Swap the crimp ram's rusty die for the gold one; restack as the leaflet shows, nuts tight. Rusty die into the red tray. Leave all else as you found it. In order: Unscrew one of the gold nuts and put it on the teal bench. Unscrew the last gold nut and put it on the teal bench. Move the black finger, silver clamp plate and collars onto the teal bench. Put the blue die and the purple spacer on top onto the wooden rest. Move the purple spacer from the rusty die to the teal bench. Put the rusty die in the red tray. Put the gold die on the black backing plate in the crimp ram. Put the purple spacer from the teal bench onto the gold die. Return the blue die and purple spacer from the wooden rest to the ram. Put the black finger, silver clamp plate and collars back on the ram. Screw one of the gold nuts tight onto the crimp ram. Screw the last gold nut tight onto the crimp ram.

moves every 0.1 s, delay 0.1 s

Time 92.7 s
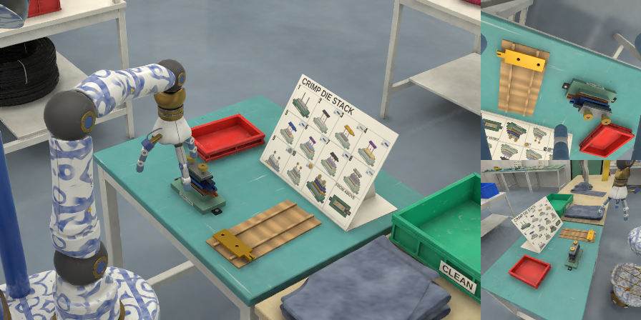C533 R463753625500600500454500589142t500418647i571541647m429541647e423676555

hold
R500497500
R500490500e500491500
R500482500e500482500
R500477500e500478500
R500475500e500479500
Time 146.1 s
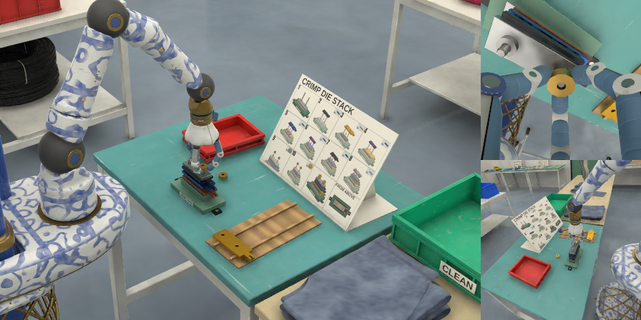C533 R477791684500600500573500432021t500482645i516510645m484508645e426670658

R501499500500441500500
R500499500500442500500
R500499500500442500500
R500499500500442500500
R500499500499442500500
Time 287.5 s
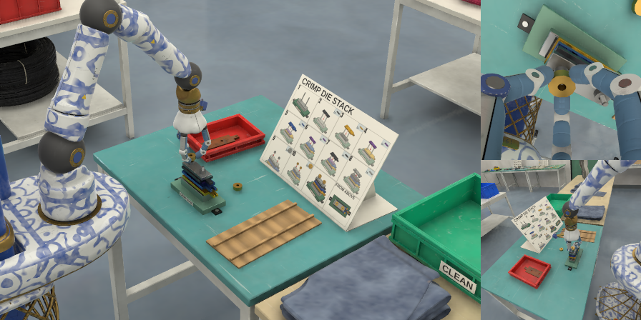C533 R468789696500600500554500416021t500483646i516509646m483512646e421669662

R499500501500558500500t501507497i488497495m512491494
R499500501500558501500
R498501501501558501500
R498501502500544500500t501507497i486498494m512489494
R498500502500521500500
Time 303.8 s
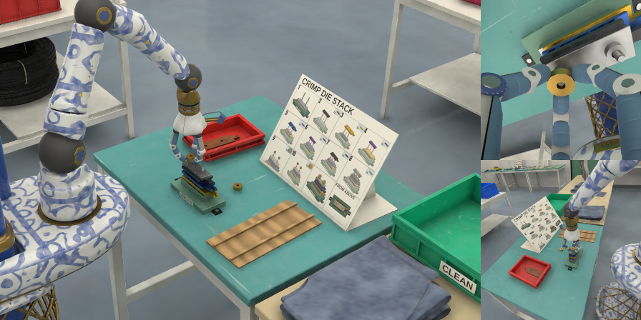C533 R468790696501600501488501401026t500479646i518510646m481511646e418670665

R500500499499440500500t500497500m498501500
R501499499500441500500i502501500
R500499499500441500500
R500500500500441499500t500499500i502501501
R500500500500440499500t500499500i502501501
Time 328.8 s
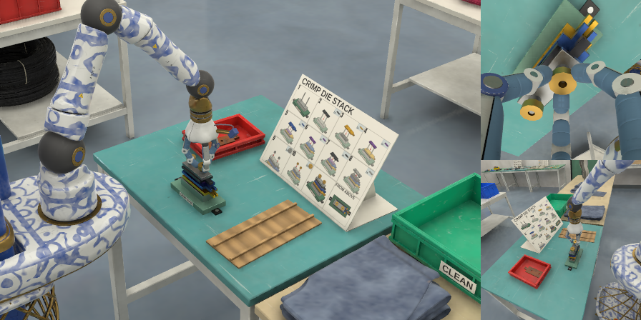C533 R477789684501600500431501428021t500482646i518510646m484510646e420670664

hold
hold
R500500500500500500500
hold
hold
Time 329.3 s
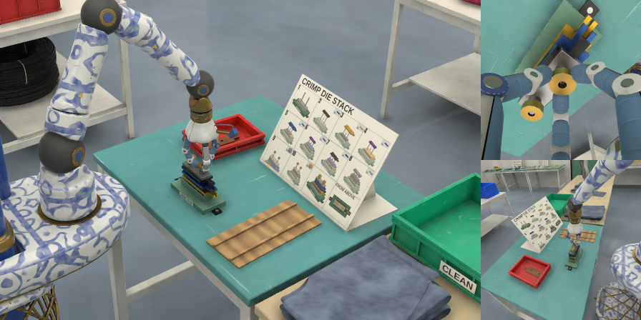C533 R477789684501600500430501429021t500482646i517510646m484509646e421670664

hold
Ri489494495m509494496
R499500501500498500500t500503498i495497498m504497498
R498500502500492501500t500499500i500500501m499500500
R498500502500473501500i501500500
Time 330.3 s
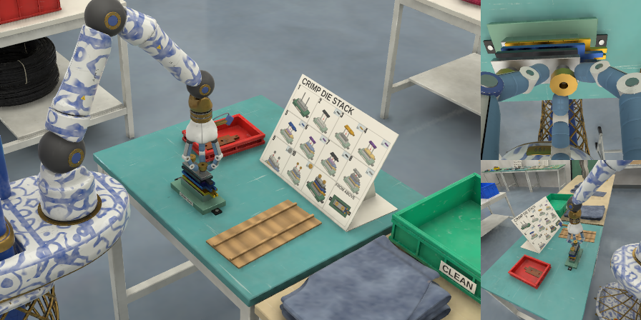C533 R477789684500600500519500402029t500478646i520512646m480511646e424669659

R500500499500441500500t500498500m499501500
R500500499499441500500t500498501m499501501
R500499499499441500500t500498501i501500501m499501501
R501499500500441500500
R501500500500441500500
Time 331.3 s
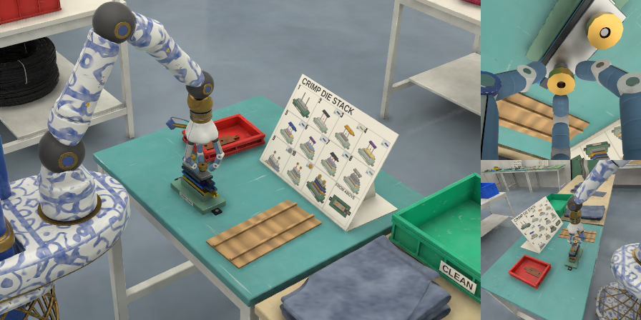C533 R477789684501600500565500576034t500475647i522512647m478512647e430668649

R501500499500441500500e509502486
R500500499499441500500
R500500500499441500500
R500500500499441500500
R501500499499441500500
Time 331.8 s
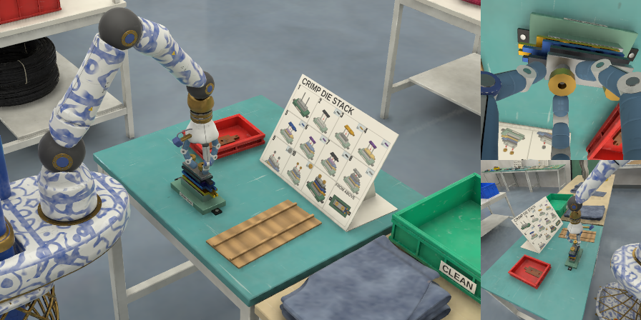C533 R477789684501600500460500592034t500475647i522512647m478512647e435669642

R500500499499441501500
R500500499500441501500
R500500499500441500500
R500500499499440500500
R500500500499445500500
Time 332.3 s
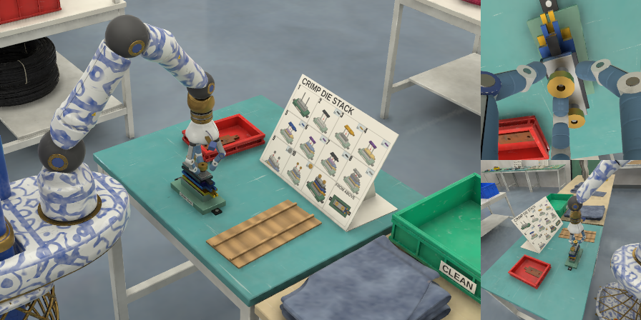C533 R477789683501600500400501504034t500475647i522512647m478512647e439671636

R501500500500466500500
R500500499500488500500
hold
hold
R500500500500502500500t500503500i497498500m503499500
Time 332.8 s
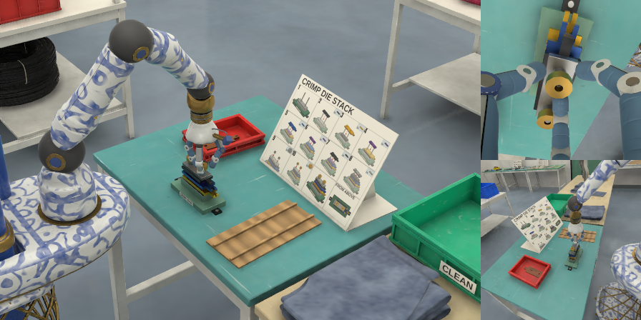C533 R477789683501600500407501463034t500475647i522512647m478512647e442672632

Rt500505500i495497500m505498500
R500500500500503500500t500505500i495497500m505497500
R500500500500505500500t500505500i495498500m500500499
R501500500500509500500t500502499i496498498m504497498
R501500500501515500500t500504498i493496496m509494496
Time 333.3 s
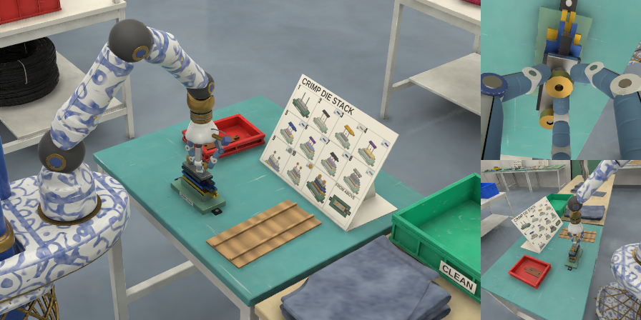C533 R477789684501600500405501469025t500480647i516509647m480512647e442672633

R500499500501530500500t500502498i496498497m507494497
R500499500500545500500t500503499m507493497
R501499500500554500500t500504498i495498497m507493496
R501499500501558499500t500505498i493497497m508492496
R501499500501559499500i491496496m509490495
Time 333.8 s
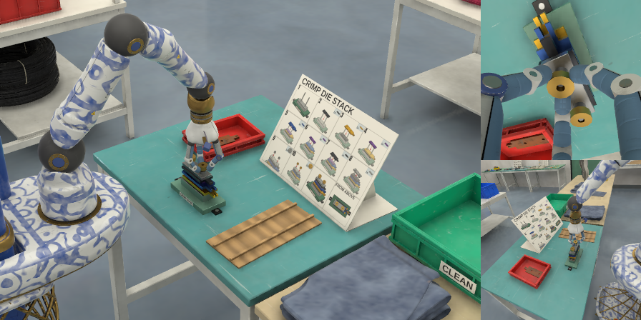C533 R476789684500600500409500541023t500482646i516509646m482513647e439671637

R501499500500559500500t500505497i490495495m510489494
R502499500500559500500t500506497i489494495
R502499500501559500500
R502498499501559499500
R502498499500560499500i488495495
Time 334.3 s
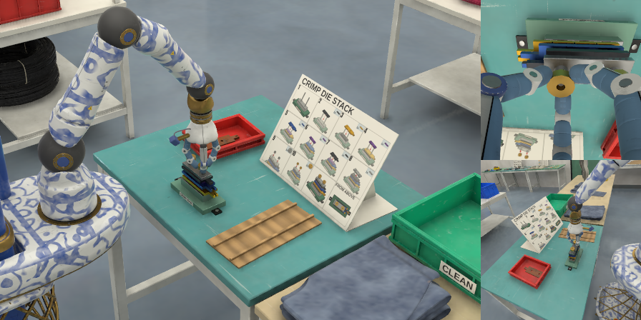C533 R476790684500600500495500600022t500482645i516509646m484512646e434669643

R502499499500559500500i487495494m508489495
R502499498501559500500i487496494
R501499498501559500500
R501499498500559500500
R501499498500559500500
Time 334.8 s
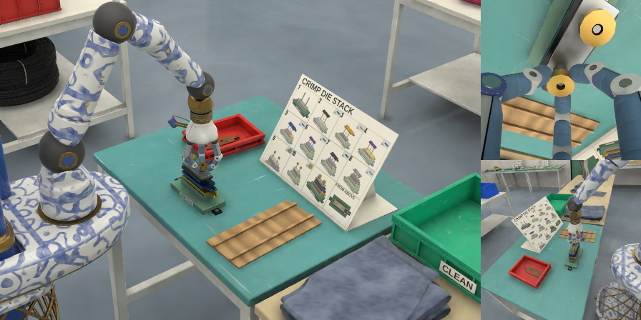C533 R476790684500600500587500550022t500481645i516509646m484512646e430669649

R501499498500559500500
R500499497500559500500
R500499498500559500500
R499499498500559500500
R499499498500559500500
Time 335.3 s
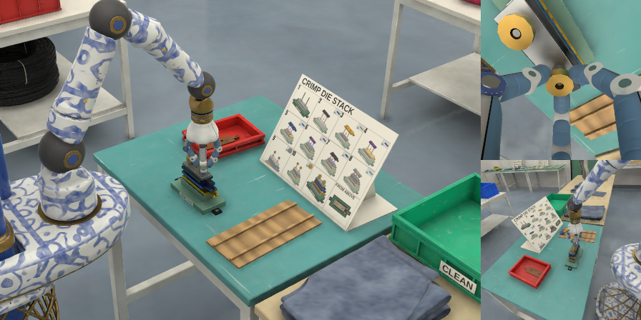C533 R477790684500600500583500445021t500480646i515508646m484510646e427669654

R499499499500559500500
R499499499500559500500
R498499499500559500500i490496495m507491495
R498499500500559500500
R498499500500559501500
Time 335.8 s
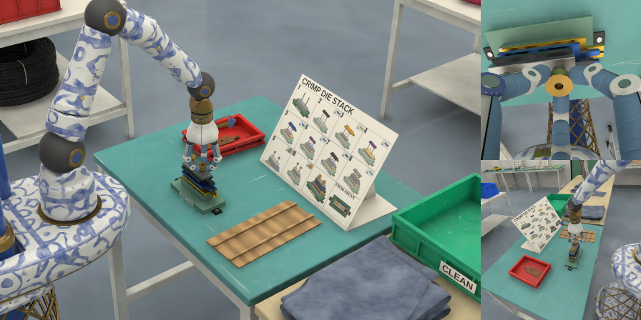C533 R477790683501600500488500401021t500480646i515509645m483510646e423669660

R499499501500555501500
R499499501500534500500
R499499501500512500500
R499499501500502500500
hold
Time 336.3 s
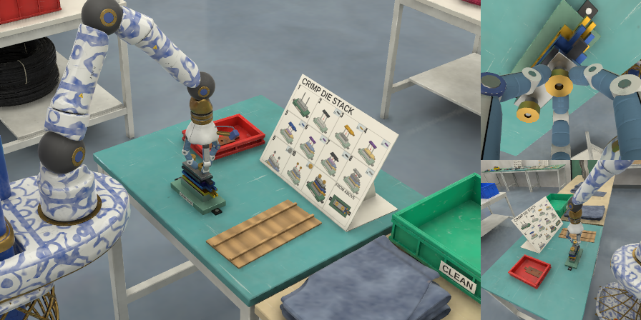C533 R477790683500600500431500427021t500481646i514509645m483510646e421670664

Rt500506498i493496497m507493496
R499499501500499500500t500502499i498499499m502498499
R499499501500494500500t500499500i500501500m499500500
R499499501500474500500t500499500i501501500m499501500
R500499501500452500500t500498500i501501500m498501500
R500499500500442500500t500498500i501500500m497502500
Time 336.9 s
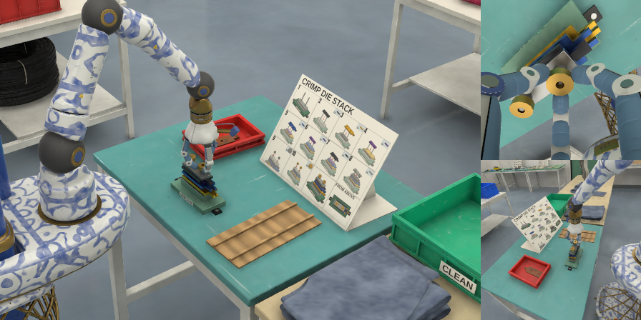C533 R477789684500600500453500412025t500479646i516512646m482511646e421670663

R500500500499441500500t500498500i502500499
R500500499499441500500t500499500e509497486
R500500500500441500500
R500499499500441500500
R500500500500441500500t500499500i502501501m499500500
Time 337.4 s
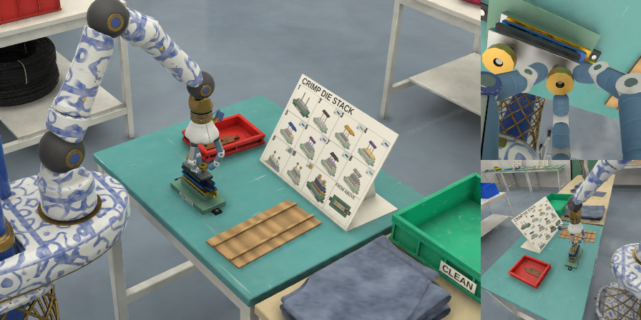C533 R477789684501600500559499419030t500477646i518512645m479512646e425669657

R500500500500440500500i503501501
R501500499500440500500t500499500
R500500499499441500500t500499500
R500500500499441500500
R500499500499441501500
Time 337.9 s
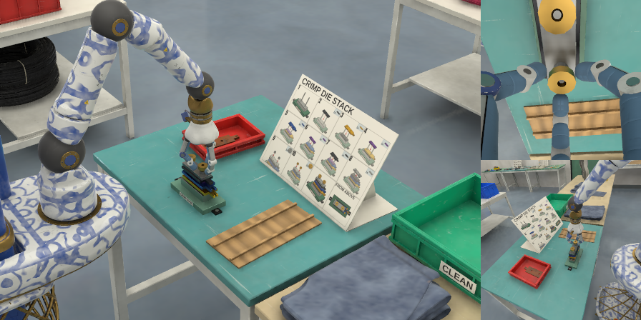C533 R477790683501600500598499518033t500475646i521512646m478512646e429668651

R501499500500441501500i501500500
R501500500500441500500
R500500500499441500500
R499500500499441500500m500501500
R500500499500441500500
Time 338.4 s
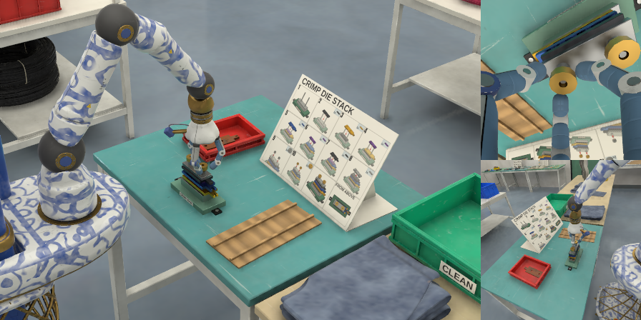C533 R477789684501600500516500599034t500475646i522512646m478512647e433669645

R500500499499441501500
R500500500499441500500
R500500500499441500500
R500500499499441500500e510504485
R500500500500441501500
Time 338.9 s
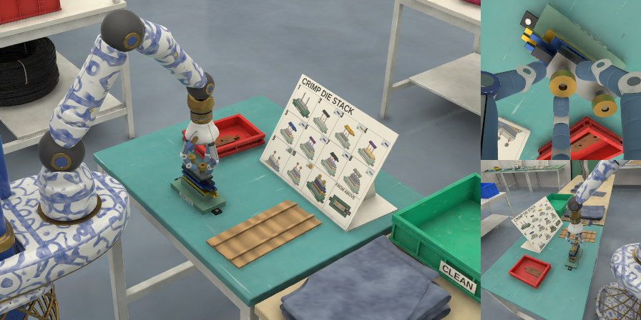C533 R477789684501600500425501566034t500475646i522512646m478513647e436670641

R500500500500441501500
R500500500499441500500
R500500500499445500500
R500500499500466500500
R500500500500488500500
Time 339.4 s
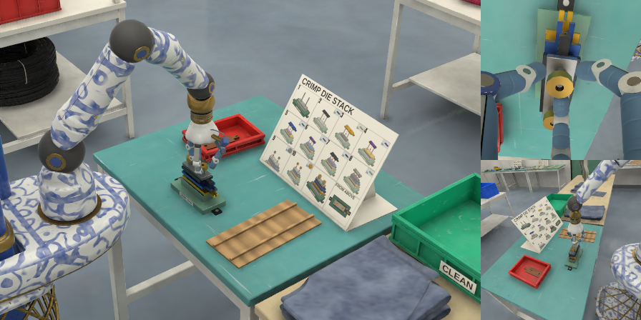C533 R477789684500600500405500468034t500475646i522512646m478513647e442673633

R500500500500498500500
hold
Rt500501500i498499500m502498500
R500500500500502500500t500504500i496498500m504497500
hold
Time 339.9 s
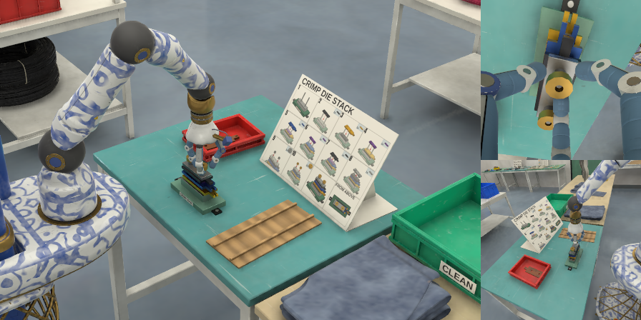C533 R477789683500600500407500464031t500476646i521512646m479512647e443673632

R500500500500503500500t500504501i496498500m500500499
R500500500500505500500t500504500i496498500m499500499
R500500500500509500500t500499500i499500500m502498499
R500499500500515500500t500502498i496498498m507496498
R500499500501530500500t500504498i494497497m510494497
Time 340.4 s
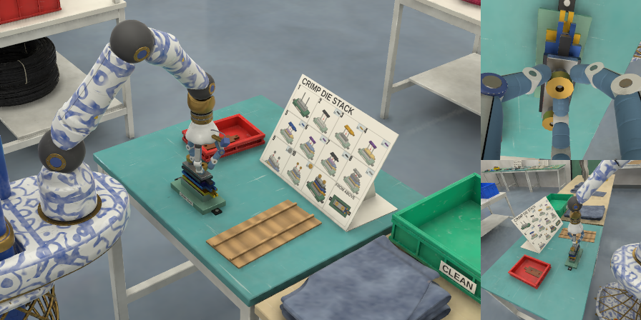C533 R477790684500600500403500475026t500480646i516510646m480512646e442673633

R500500500501545499500t500506498i493496497m510494496
R500500500500554500500i492496497m510492496
R501499500500558500500t500505498i491496496m511491495
R501499500501558500500t500506497i490495495m511490494
R501500500501558499500t500506497i488495494m512489493
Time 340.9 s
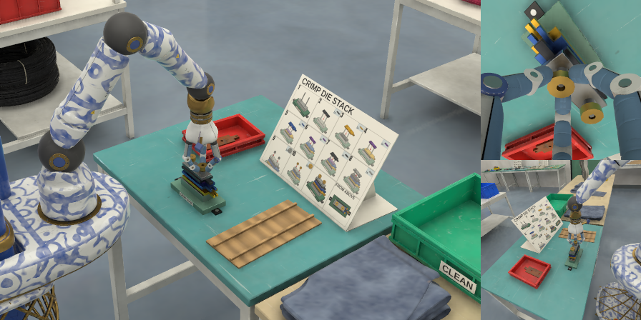C533 R476790684500600500421500561021t500482645i516508646m483513646e438670638

R502500500500559499500
R502499500500558500500t500506498m511489494
R502499500501558500500i488496495
R502499499501559500500m510489494
R502499499500559500500
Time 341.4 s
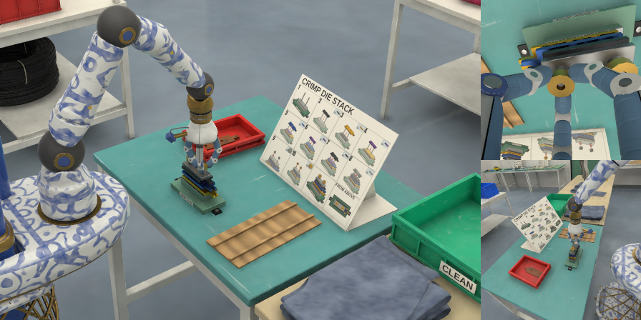C533 R476790684500600500518500598021t500482645i517508646m484512646e434669644

R502499499500559500500i486497493
R502500498500558499500
R502500498500559499500
R502499498501559500500i486498495m509490495
R501499497501558500500
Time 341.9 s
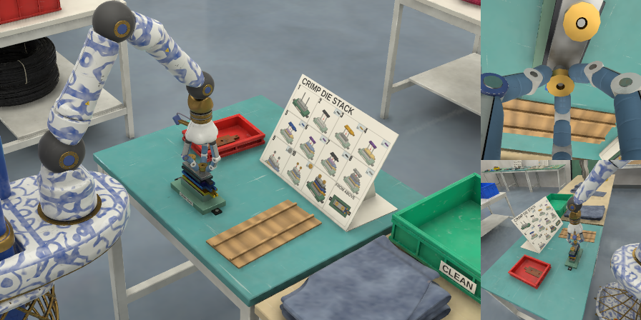C533 R476790684500600500596500528021t500482646i516508645m484511646e430669650

R501499497500558500500
R500500497500559500500
R500500497500559500500
R499500498500558500500
R499500498500558500500
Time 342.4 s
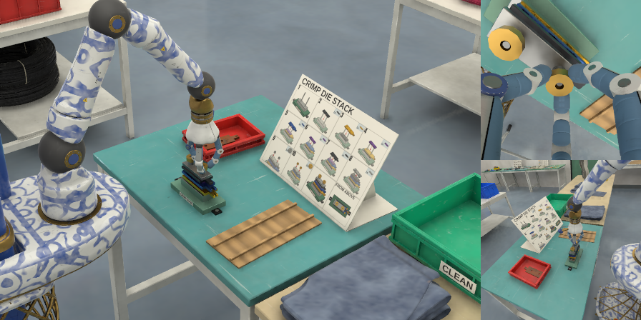C533 R477790684500600500569500427021t500481646i516508646m483510647e427669655

R498500498500558500500
R498500499500559501500
R498500499500559501500
R498500500500558501500
R498500500500554500500
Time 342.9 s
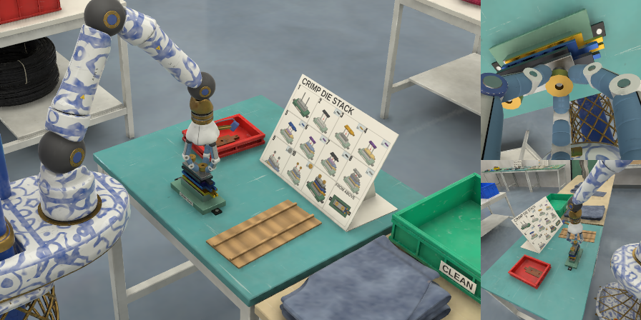C533 R477790683500600501467501406021t500481646i515508646m483510647e423670661

R498500500500534500500
R498500501500512500500
hold
hold
R500500500500500500500
Rt501508496
